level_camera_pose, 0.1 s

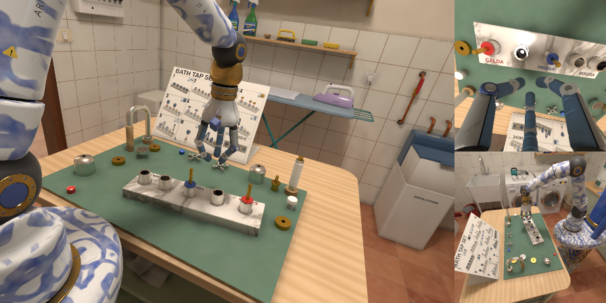R 9 291 564, 0 100 0, -80 0 60, 22, tips 0 -19 146, 17 9 146, -16 9 146. Base. Camera 440, 6 44 90, 99 -13 0
R502573391500600500420500560022t500500500i500500500m500500500 B500500500

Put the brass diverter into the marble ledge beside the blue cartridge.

R518575398500600500429500571022
